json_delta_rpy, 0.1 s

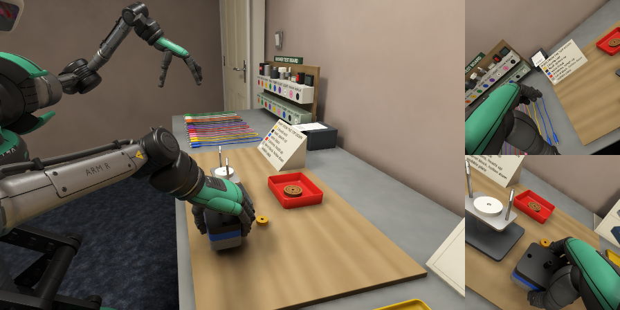R 529 -125 846, -1 20 -98, 99 11 1, 52, tips 16 14 124, 21 81 125, 4 81 125, -13 80 122, -28 78 109. L 490 325 1067, 0 0 -100, -100 0 0, 96, tips 15 12 123, 21 -106 124, 4 -106 125, -12 -107 122, -28 -104 102. Camera 472 -537 1165, 19 90 -39, 98 -22 -3

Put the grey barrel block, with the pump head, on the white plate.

{"right": {"position": {"x": 1.2, "y": 4.5, "z": 19.3}, "grip": 0.39, "middle": {"middle_x": 0.8, "middle_y": 0.7, "middle_z": 0.9}}, "left": {"position": {"x": -0.1, "y": 0.0, "z": 0.0}}}
